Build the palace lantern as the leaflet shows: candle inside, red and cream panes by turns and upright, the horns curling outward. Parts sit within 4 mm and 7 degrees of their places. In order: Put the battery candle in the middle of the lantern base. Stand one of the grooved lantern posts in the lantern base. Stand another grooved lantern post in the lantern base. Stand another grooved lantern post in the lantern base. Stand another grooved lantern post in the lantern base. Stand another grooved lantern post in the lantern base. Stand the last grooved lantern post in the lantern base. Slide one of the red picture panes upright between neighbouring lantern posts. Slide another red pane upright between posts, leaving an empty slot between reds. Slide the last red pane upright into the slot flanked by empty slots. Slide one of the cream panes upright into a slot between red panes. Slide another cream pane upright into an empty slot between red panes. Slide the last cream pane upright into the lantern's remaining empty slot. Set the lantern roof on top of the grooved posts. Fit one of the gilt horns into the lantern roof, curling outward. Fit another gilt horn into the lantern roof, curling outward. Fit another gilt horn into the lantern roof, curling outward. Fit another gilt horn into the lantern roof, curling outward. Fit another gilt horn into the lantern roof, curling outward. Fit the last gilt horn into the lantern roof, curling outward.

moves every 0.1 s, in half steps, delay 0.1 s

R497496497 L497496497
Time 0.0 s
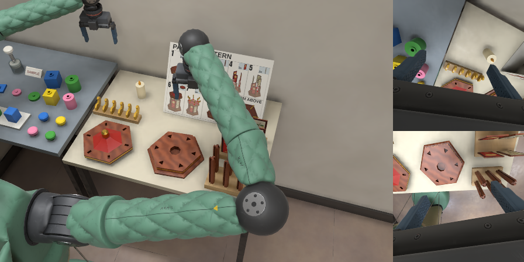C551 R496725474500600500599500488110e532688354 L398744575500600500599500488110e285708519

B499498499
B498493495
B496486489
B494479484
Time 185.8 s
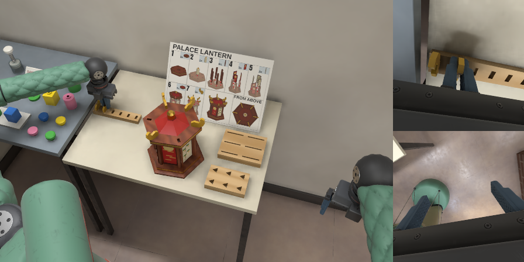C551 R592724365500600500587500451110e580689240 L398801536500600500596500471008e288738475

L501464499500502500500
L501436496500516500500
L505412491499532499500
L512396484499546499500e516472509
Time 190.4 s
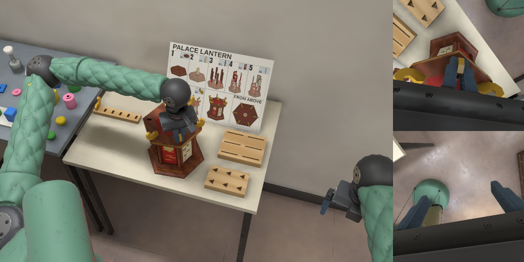C551 R592725365500600500587500451110e579689240 L482752453499600499405499468008e366716498

L499508499
L496508499
L496506499
L497506500
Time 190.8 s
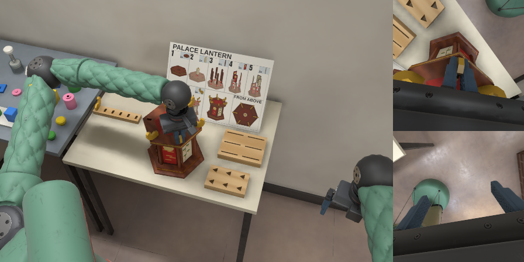C551 R592725365500600500587500451110e579689240 L482755453499600499405499468008e366718499

L499508499
L499506499
hold
hold
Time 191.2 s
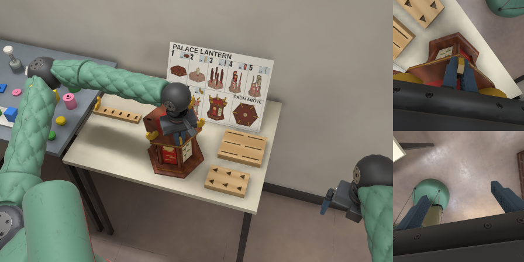C551 R592725365500600500587500451110e579689240 L482756453499600499405499468008e366719499

L496498499
hold
hold
L497500497
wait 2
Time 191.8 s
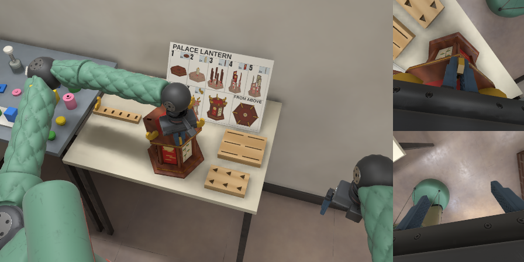C551 R592725365500600500587500451110e579689240 L482756453499600499405499468008e366719499

hold
L499500499500500500514
hold
hold
hold
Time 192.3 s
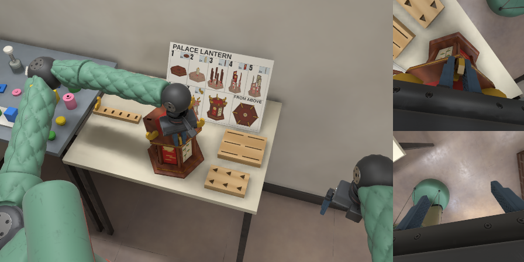C551 R592725365500600500587500451110e579689240 L482757453499600500405499468022e366719499

L496496499
L496496499
L497490500
L499476499
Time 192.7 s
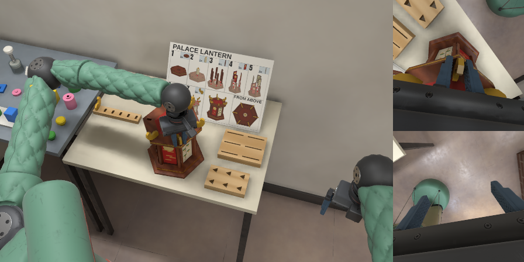C551 R592724365500600500587500451110e579689240 L482755453499600499405499468022e366718499

L494450500500504500500
L487422505500508500500e498466493
L465424520500512500500e473472494
L434454539500516500500e435498497
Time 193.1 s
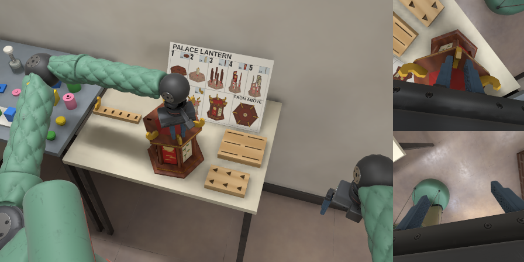C551 R592725365500600500587500451110e579689240 L479743455499600500404499473022e363712497

L409492554500516500500e407526498
L400514560500514500500e396534494
L402524559500512500500
L404530556500512500500
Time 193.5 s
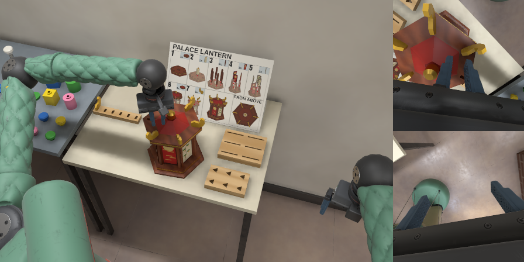C551 R592724365500600500587500451110e579689240 L459745467500600499401500484022e340718496

L406532557500512500500
L406532560500512500500e399536474
L410534564500512500500
L410534567500512500500
